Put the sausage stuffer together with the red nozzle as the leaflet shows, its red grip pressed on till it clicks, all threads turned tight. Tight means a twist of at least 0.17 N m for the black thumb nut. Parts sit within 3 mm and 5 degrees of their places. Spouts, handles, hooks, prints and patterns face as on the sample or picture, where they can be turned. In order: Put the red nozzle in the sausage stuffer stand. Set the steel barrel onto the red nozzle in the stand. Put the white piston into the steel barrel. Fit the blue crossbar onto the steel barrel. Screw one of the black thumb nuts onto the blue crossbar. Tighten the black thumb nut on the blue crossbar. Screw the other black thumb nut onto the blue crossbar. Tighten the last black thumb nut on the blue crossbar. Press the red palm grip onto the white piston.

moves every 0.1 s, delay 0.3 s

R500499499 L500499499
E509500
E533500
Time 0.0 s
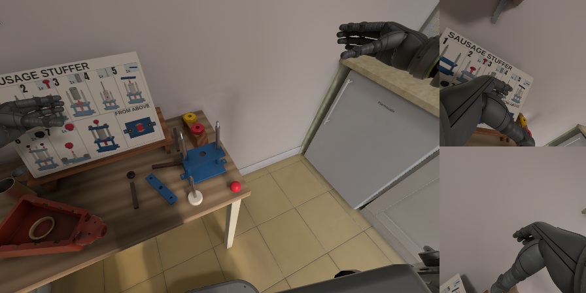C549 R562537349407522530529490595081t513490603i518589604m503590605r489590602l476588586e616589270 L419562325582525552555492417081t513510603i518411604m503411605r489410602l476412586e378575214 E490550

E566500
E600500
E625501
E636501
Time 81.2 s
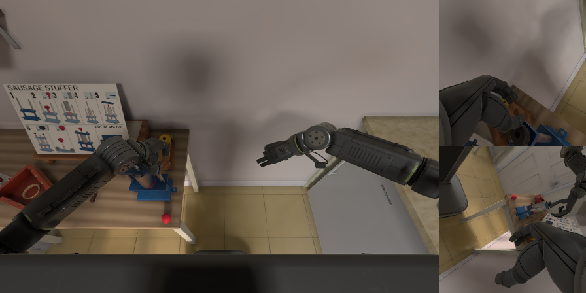C557 R547649332497593537406510468060t513503604i520575606m505576605r491534555l482533550e615580273 L453641326500600500469500405028t515477604i520437605m505436605r491466555l482467550e395602248 E500557

L489501524t492504500
L504501528t492497499
L519501519t495492499
L527500504t500491500
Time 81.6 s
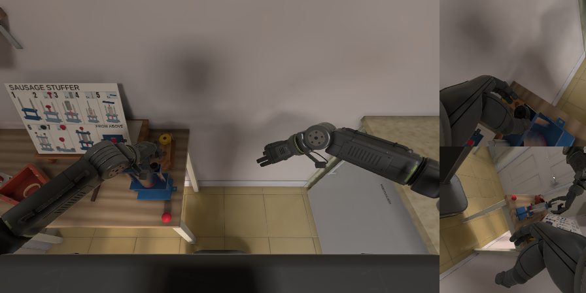C557 R547649333497593537406510468060t513503604i520575606m505576605r491534555l482533550e616581275 L446641326500600500469500405043t518492605i520437605m505436605r491466555l482467550e391597246 E500557

L522499485t502494500
L511499472t505497501
L494499470t506501501
L480500477t504507502
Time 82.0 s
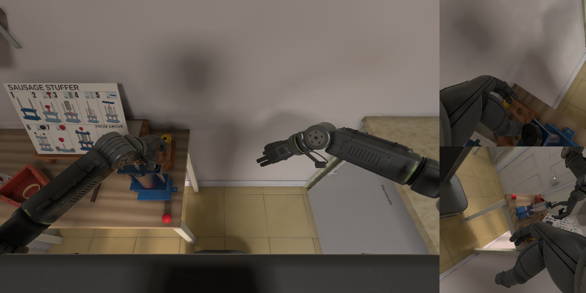C557 R547649332497593537406510468060t513503604i520575606m505576605r491534555l482533550e616581273 L451642330500600500469500405035t507484604i520437605m505436605r491466555l482467550e396601249 E500557

L474501494t499511502
L475501512t495511501
L487502527t491506500
L503501532t491499499
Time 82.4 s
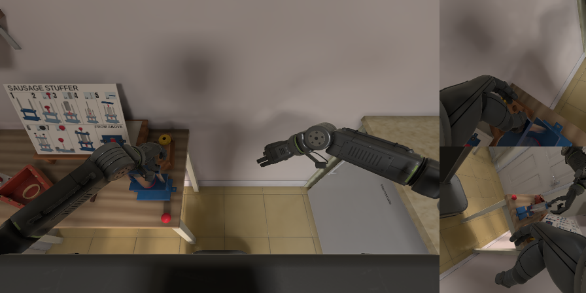C557 R547649332497593537406510468060t513503604i520575606m505576605r491534555l482533550e615580274 L450641323500600500469500405031t520480604i520437605m505436605r491466555l482467550e392600245 E500557

L519501520t494494499
L528499503t498489500
L523499483t502488500
L512498471t508490501
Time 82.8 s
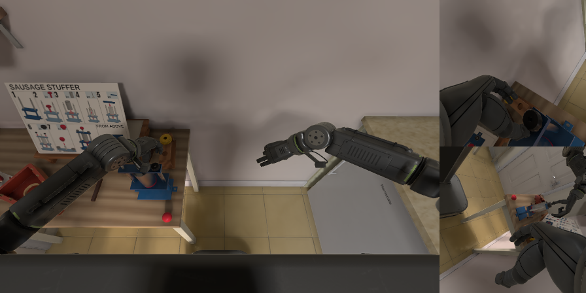C557 R547649333497593537406510468060t513503604i520575606m505576605r491534555l482533550e616581275 L447642331500600500469500405048t510497604i520437605m505436605r491466555l482467550e393598248 E500557

L497499469t515493502
L486499474
L477499482t520510504
L473499487t519519505
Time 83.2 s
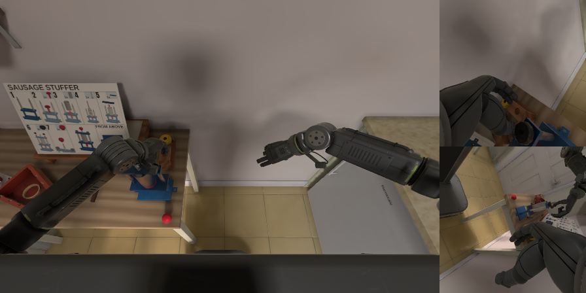C557 R548649332497593537406510468060t513503604i520575606m505576605r491534555l482533550e617580273 L452642327499600501469500405027t496476601i520437605m505436605r491466555l482467550e396601247 E500557

L485501479t518526505
L503503470t517531505
L524503478t514524501
L534500495t496504501
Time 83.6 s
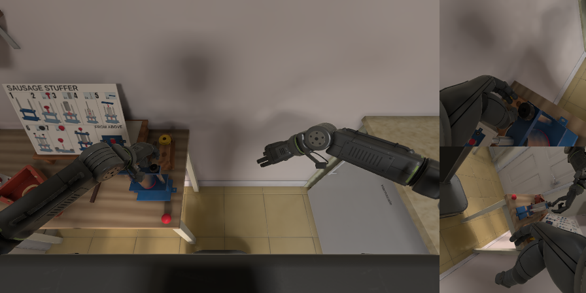C557 R547649332497593537406510468060t513503604i520575606m505576605r491534555l482533550e616580273 L444641323500600501469501405018t511466600i520437605m505436605r491466555l482467550e389595242 E500557

L523500514t489495501i500508500
L502499524t489492500i500503500m501505499
L483499516t494495500m500502500
L475499501i500499500
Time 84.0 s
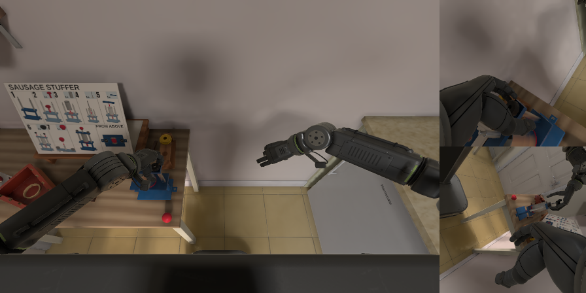C557 R547649332497593537406510468060t513503604i520575606m505576605r491534555l482533550e616581274 L451642318500600500469500405045t521492605i520435605m505434606r491466555l482467550e391597240 E500557

L479499493t496497500
L486500493t493496500m500499500
Lt498498500
hold
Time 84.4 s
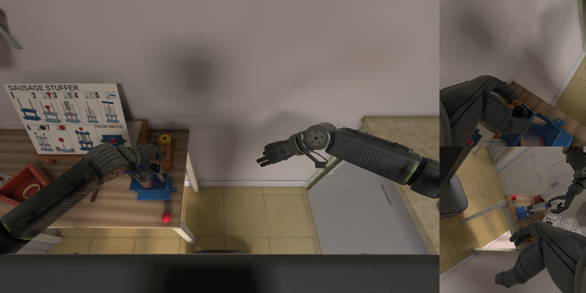C557 R547649332497593537406510468060t513503604i520575606m505576605r491534555l482533550e615581274 L446642323500600500469500405038t516487605i520437605m505437606r491466555l482467550e390597243 E500557

Lt501501500
hold
hold
L494499502
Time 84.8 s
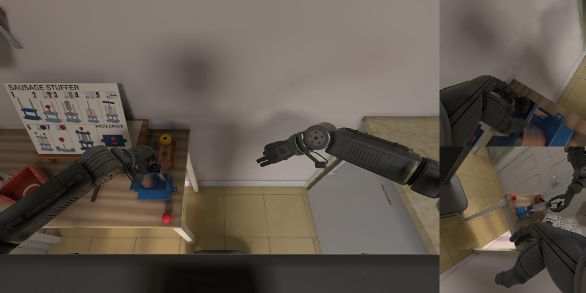C557 R547649332497593537406510468060t513503604i520575606m505576605r491534555l482533550e616581274 L445642321500600500469500405036t512484605i520436605m505436605r491466555l482467550e389595241 E500557

L490499503
L497499491
L511499478
L528500480
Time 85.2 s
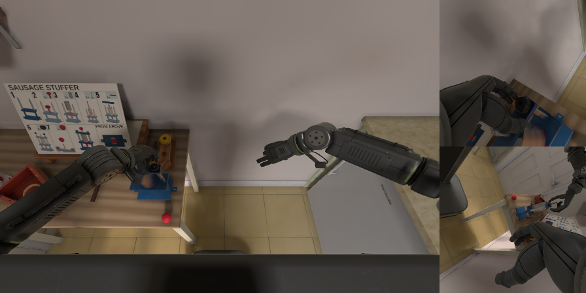C557 R547649332497593537406510468060t513503604i520575606m505576605r491534555l482533550e616581274 L444642322500600500469500405037t513485605i520436605m505436605r491466555l482467550e388594242 E500557

L537499494
L524499512i501506500m500501500
L502499524
L477499519i500501500
